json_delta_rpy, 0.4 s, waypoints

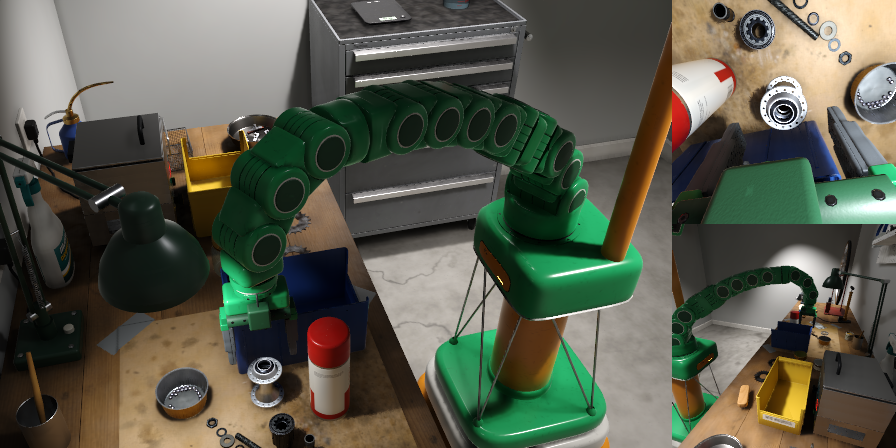R 754 361 112, 0 8 -100, 100 -4 0, 84. Camera 812 1074 898, -19 -77 -61, -97 25 -1

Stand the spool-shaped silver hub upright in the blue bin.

{"arm": {"position": {"x": 0.4, "y": 8.1, "z": -60.8}, "rotation": {"roll": 0.0, "pitch": -0.1, "yaw": -0.1}}}
